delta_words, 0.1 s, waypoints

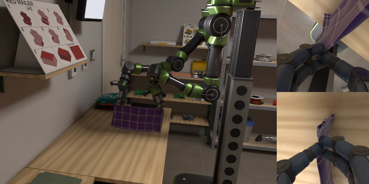R -99 493 1500, -17 97 -18, 11 20 97, 0, tips 0 -7 145, 12 4 146, -12 3 146. L 150 493 1459, 34 94 -6, -35 18 92, 0, tips 0 3 144, 12 -6 147, -12 0 145. Base. Camera 678, 1 27 96, 100 -4 0

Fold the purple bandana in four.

R down 3 away 2 tipaway 0t500521488i500484492m500484492 L right 1 down 5 away 2 tipaway 0 open 1t500480488i500519491m500512493 B500500500
